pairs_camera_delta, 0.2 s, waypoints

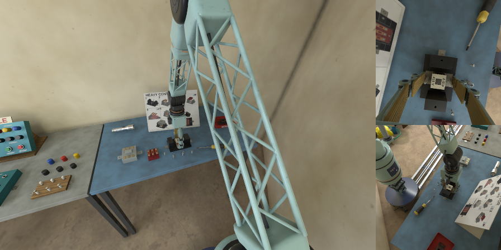R -65 112 980, 0 79 61, 32 58 -75, 91. Base. Head -20 38. Camera 725, 0 -79 -61

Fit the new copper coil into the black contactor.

position x=+0 y=+1 z=+1 rotation rx=+0.1 ry=-0.1 rz=+0.0 grip=+12
